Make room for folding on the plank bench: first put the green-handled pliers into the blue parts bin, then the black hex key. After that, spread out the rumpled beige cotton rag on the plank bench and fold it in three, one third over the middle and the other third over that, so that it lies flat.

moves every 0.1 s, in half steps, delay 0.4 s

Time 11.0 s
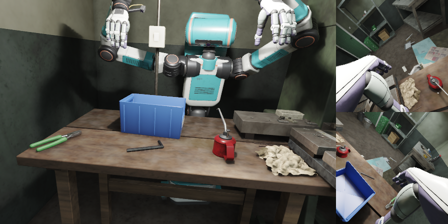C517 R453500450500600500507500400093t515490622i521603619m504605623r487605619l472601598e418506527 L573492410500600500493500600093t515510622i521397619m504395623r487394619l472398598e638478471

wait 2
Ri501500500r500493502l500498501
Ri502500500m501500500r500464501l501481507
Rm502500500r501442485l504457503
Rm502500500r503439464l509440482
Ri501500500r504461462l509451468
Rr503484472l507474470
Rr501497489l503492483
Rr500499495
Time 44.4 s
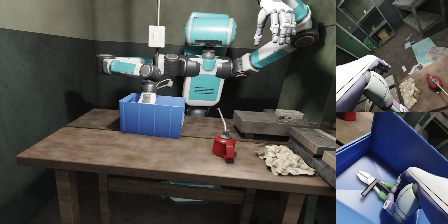C517 R484579445509597523484524404000t520538604i519555603m507533570r493528564l483531556e419524510 L573492410500600500493500600093t515510622i521397619m504395623r487394619l472398598e638478471

Rt500498500
Rt500495500i499505501m500500501r500500501l500500501
Rt499492501i499509502m500502505r499500503l500500505
Rt498492501i498509502m500501510r499502509l500499507
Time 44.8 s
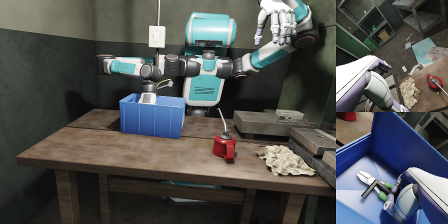C517 R484579445509597523484524404000t520537604i519556603m507533570r493528565l483531557e419524510 L573492410500600500493500600093t515510622i521397619m504395623r487394619l472398598e638478471

Rt498496501i499509502m500500509r499501507l499501507
Rt498499499i498508502m500502509l500501505
Ri499507502m500503505r500501503
Ri498507502m500503505r500501503l500501502
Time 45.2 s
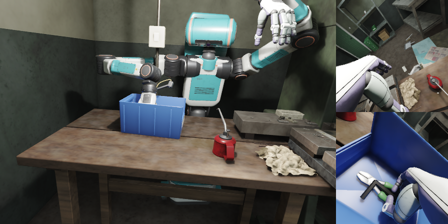C517 R484579445509597523484524404000t520532604i519560604m507533572r493528565l483531558e419524510 L573492410500600500493500600093t515510622i521397619m504395623r487394619l472398598e638478471

Rr500501503l500501502
Ri499506502r499501504l500501506
Rm500500502
Rl500501502
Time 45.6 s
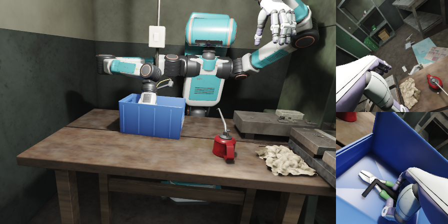C517 R484579445509597523484524404007t518528605i518565604m507534582r492529573l482531564e419524511 L573492410500600500493500600093t515510622i521397619m504395623r487394619l472398598e638478471

Ri499505502l500500501
R500504500l500500501
Ri499504503
hold
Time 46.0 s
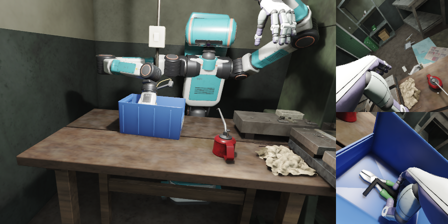C517 R484579445509597523484524404009t518528604i518568604m507536586r491531579l482532570e418524511 L573492410500600500493500600093t515510622i521397619m504395623r487394619l472398598e638478471

hold
R499494501 L500502497t500497500i500503501m500503500r500504500l500502501
R499480501503498497500 L501508496500498500500t500493500i500506502m500507500r500507500l500505503
R499462501504498496500i499501501 L503516494500494500500t500490500i500509503m500510500r500510500l500507504
R497448503504498496500i501497499 L504522490500492500500t500489500i500510503m500511500r500510500l500506503
R496440502503496494500i501496498 L505530486501490499500t500489500i500510502m500511500r500510500l501507503
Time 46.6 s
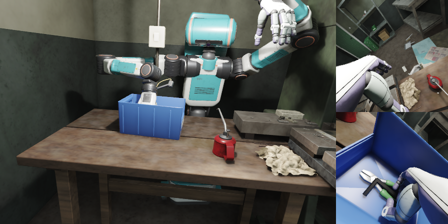C517 R484578445509597522484523404009t518528604i518568605m507536587r491531579l482532570e419524510 L573492410500600500493500600093t515510622i521397619m504395623r487394619l472398598e638478471

R494434503501492493500 L505538483501488499500t500489500i500511501m500511500r500511500l501508503
R490424505501488493500 L506544481500486497500t500490500i500511501m500511500r500511500l501509503
R489416506500484492500 L508550477500486497500t500493500i500511500m500511500r500511500l500510503
R485414505500478489500 L506550476501486499500t500494500i500505500m500505500r500510500l500510502
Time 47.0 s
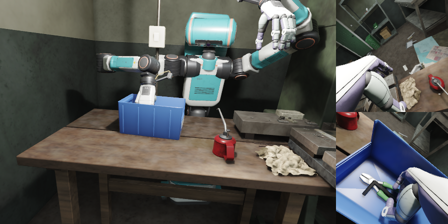C517 R484569446511596525486526405010t518528604i517570607m507536587r491531579l482532570e418522512 L574496408500600500488500599077t515498622i521407622m504407623r488406620l472406602e638479470

R480416503498472490500 L508550477501484499500t500495500i500503500m500505500r500505500l500504501e494514489
R477426501495468490500 L509550476501484499500t500494500i500504500m500504500r500503500l500503501e493510490
R476438494493466490500 L509552476501484499500t500501500m500503500l500502500e494516489
R468450478490468493500 L508552477500484497500t501488497i500511499m500506499
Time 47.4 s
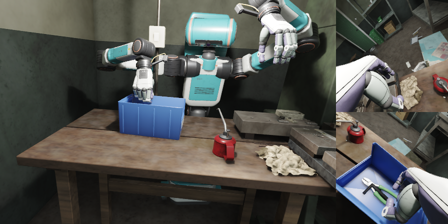C517 R482552447515595526498527404009t518528604i518568605m507536587r491531579l482532570e418520515 L575507403502600501478499597052t515487622i521421623m504420623r488420620l472417606e638483467

R462460462489468498500 L506552476500484497500t500501500i500501500m500501500l500501500
R454476443486468498500 L508552477501484499500t500499500
R447494431484468499500 L509550476501484499500
R447510431484468499500 L509550478500484497500i500498500
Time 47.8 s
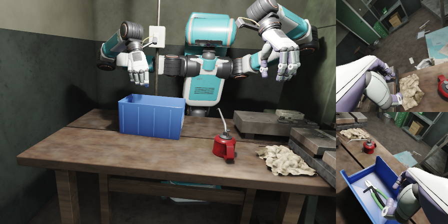C517 R476537446515595526523522405009t518528604i518568605m507536587r491531579l482532570e417518517 L577518398503600503466498594043t515483622i521425623m504424623r488424620l472422607e636486465

R448518435484470499500 L509552481500484497500l500501500
R449524444483470498500e502504477 L512552481501484499500
R450528448484468496500e503502476 L514552483501486499500l500500501
R450530453486468498500e506504473 L514552485501490499500
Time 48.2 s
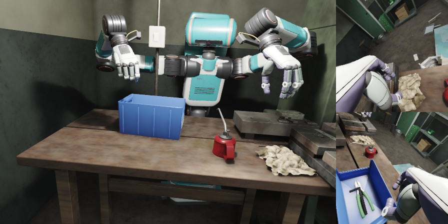C517 R465533432511598519546512412009t518528604i518568605m507536587r491531579l482532570e418519512 L579530393504600504454498589040t515480622i521426623m504425623r488424620l472422607e634492461

R453536459486468498500 L515554487
R455542463486468498500 L517552488e511520500
R457546467486468498500 L517552491
R458550474486468498500 L517548494
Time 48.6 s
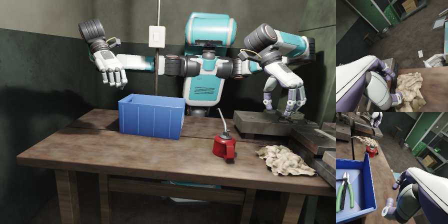C517 R454539419511599510566501425009t518528604i518568605m507536587r491531579l482532570e420520506 L582542389505600505445498583040t515480622i521425623m504425623r488424620l472423607e631497458

R461556480484468499500 L517544494
R466554487486470500500 L514534497
R471550492487474499500 L511526500
R480538498492482500500 L507516498
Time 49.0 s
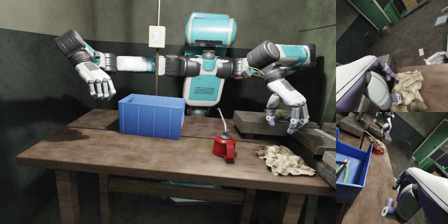C517 R444548411512599503582492444009t518528604i518568605m507536587r491531579l482532570e422522499 L585554386505600506444498583040t515480622i521425623m504425623r488424620l472423607e633502457

R489524500494488500500 L503508500
L501502501
R499502501 L501500501
hold
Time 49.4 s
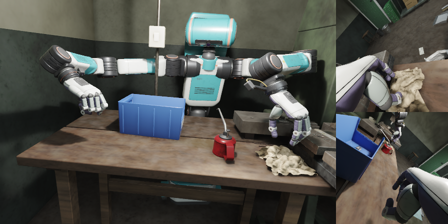C517 R437560408513599496592486463009t518528604i518568605m507536587r491531579l482532570e424526493 L588561385505600506444498583040t515480622i521425623m504425623r488424620l472423607e635507457

hold
L500510500
L500524500
L501538501
L501544501e500516497
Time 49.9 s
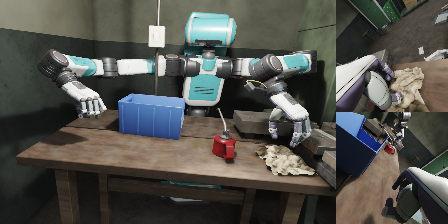C517 R436562408513599495593486467009t518528604i518568605m507536587r491531579l482532570e425527492 L588562385505600506444498583040t515480622i521425623m504425623r488424620l472423607e635508457

L500548500
L499546501
L500538500
L501528501
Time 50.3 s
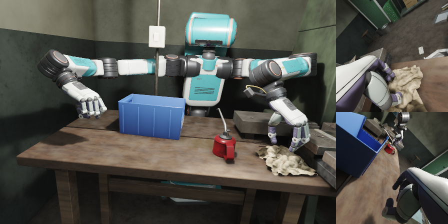C517 R436562408513599495593486467009t518528604i518568605m507536587r491531579l482532570e425527492 L588567385505600506444498583040t515480622i521425623m504425623r488424620l472423607e635511457

L501514501
hold
L499500501
hold
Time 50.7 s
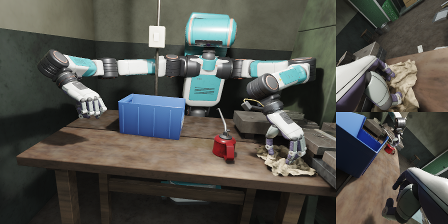C517 R436562408513599495593486467009t518528604i518568605m507536587r491531579l482532570e425527492 L588577385505600506444498583040t515480622i521425623m504425623r488424620l472423607e635515456

hold
L500502500
hold
L500504500t499499500
hold
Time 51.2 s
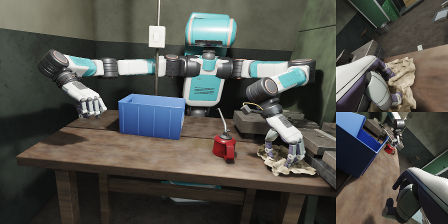C517 R436562408513599495593486467009t518528604i518568605m507536587r491531579l482532570e425527492 L588579385505600506444498583040t515480622i521425623m504425623r488424620l472423607e635516456

L500504503500500500500
Li500499500m500499500
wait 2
Lt500497500i500503500m500504500r500504500l500504500
Lt500495500i500504500m500505500r500506500l500506500
L500506500m500505500r500506500l500504500
Lt500496500i500505500m500505500r500506500l500505500
Lt501496500i500505500m500505500r500506500l500507500
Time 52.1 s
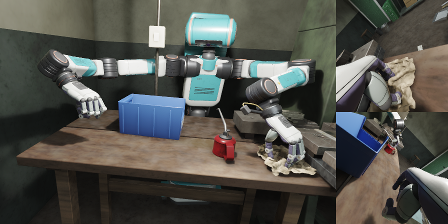C517 R436562408513599495593486467009t518528604i518568605m507536587r491531579l482532570e425527492 L588579385505600505444499583039t515479622i521425623m504425623r488424620l472423607e635516456

Lt501496500i500505500m500505500r500506500
Lt501496500i500506500m500505500r500506500l500506500
Lt501495500i500506500m500505500r500506500
Li500507499m500505500r500506500l500503500
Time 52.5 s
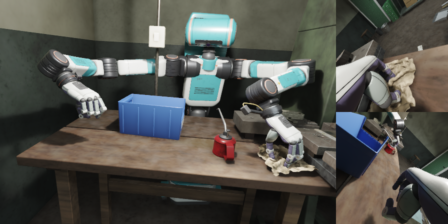C517 R436562408513599495593486467009t518528604i518568605m507536587r491531579l482532570e425527492 L588579385505600505444499583031t514475622i521429623m504431623r488432620l472430607e635516456

L501506501t500495500i500507499m500505500r500506500l500503500
Lt500494500i500506499m500505500r500506499
Li500503500m500505500r500507499l500503500
Lt501493500i500502500m500505500r500506500
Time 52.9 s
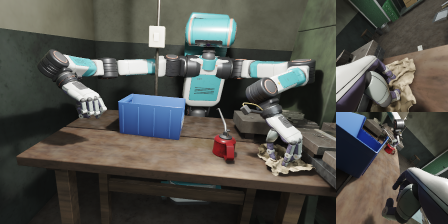C517 R436562408513599495593486467009t518528604i518568605m507536587r491531579l482532570e425527492 L588579385505600505444498583022t515472622i521434623m504437623r488439620l472437607e635516456

Lt501492499i501504499m500505500r500505500l501503500
Lt501492499m500505500r500505500
L503506500t501492499i500504499m500505500l500503500
Lt501493500i500501500m500506500l500504499
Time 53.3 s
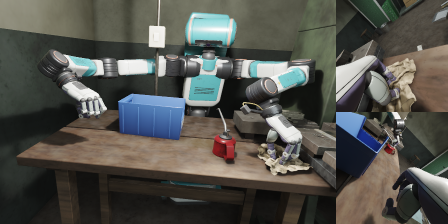C517 R436562408513599495593486467009t518528604i518568605m507536587r491531579l482532570e425527492 L588579385505600506444498583013t514470623i521440622m504444623r487447619l472440607e635516456

Lt501493500i500498501l500504499
Lt501492499i500501500
Lt501496499i500504499l500499500
L503506500
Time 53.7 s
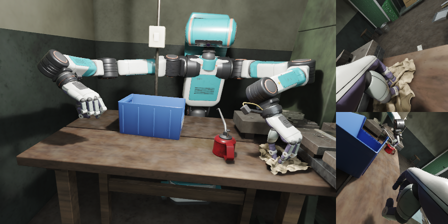C517 R436562408513599495593486467009t518528604i518568605m507536587r491531579l482532570e425527492 L588579385505600506444498583004t514465623i521444621m504448623r487452620l473443608e635516456

Li500505499
Li500505499
Li500505499l500499501
Lt501489496i499503499m500503498l500502500
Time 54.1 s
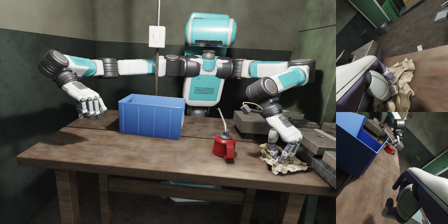C517 R436562408513599495593486467009t518528604i518568605m507536587r491531579l482532570e425527492 L588579385505600506444498583001t514463624i521445621m504451624r487452619l472446607e635516456

Lt502480493i499506498m501506497l500505499
Lt504472488i499510496m501508496
Lt504472487i499511495m501509495
Ll500501500
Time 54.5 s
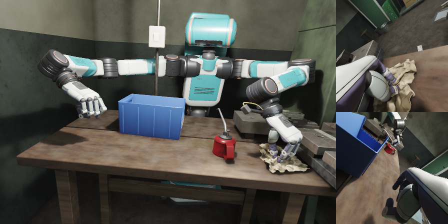C517 R436562408513599495593486467009t518528604i518568605m507536587r491531579l482532570e425527492 L588579385505600505444498583000t514464624i522449620m504451624r487452619l472444607e635516456

Lt504473487i498512495m501509495
hold
hold
hold
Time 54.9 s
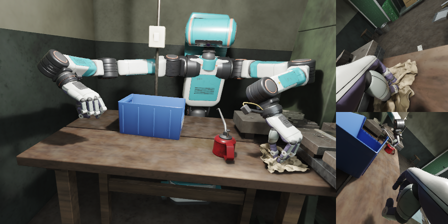C517 R436562408513599495593486467009t518528604i518568605m507536587r491531579l482532570e425527492 L588579385505600506444498583000t514462623i522448620m504451624r487452619l472450606e635516456

L501506501
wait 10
L501494501
L501482501
L501466501
L500456500
